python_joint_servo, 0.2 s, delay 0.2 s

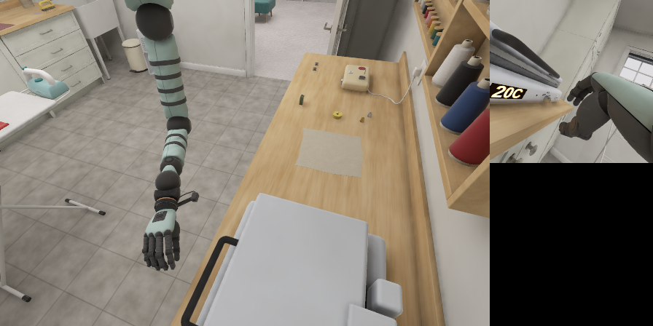R joints -74 4 97 -3 -16 8, 144 603 942, 11 75 -66, 26 62 74, 44, tips 15 18 124, 23 77 125, 5 76 125, -13 77 122, -34 77 109. Torso joints 372. Base. Camera 44 938 1592, -23 -66 -72, -93 36 -4
arm.servo_j([-1.284, 0.074, 1.697, -0.044, -0.278, 0.132])
arm.gripper.move(0.044)
arm.move_thumb(0.015, 0.018, 0.124)
arm.move_index(0.023, 0.077, 0.125)
arm.move_middle(0.005, 0.076, 0.125)
arm.move_ring(-0.013, 0.077, 0.122)
arm.move_little(-0.034, 0.077, 0.109)
torso.move(0.372)
base.move(0.000, 0.000, 0.000)

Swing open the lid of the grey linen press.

arm.servo_j([-1.140, 0.150, 1.600, -0.423, -0.096, 0.096])
arm.gripper.move(0.043)
arm.move_thumb(0.015, 0.017, 0.124)
arm.move_middle(0.005, 0.077, 0.125)
arm.move_ring(-0.014, 0.077, 0.122)
